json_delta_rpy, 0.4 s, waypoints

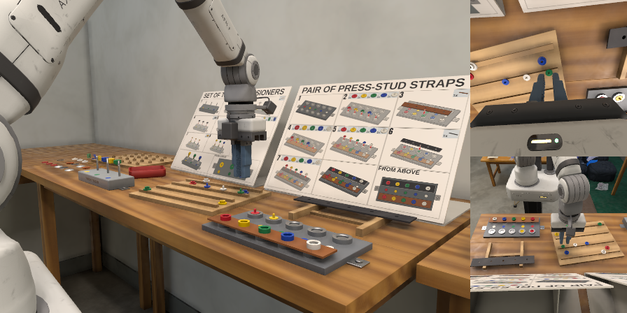R 601 219 65, 0 0 -100, 6 -100 0, 14. Camera 65 -409 212, 63 77 -13, 77 -64 -2

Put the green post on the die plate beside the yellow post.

{"arm": {"position": {"x": 0.0, "y": -1.3, "z": -31.3}}}
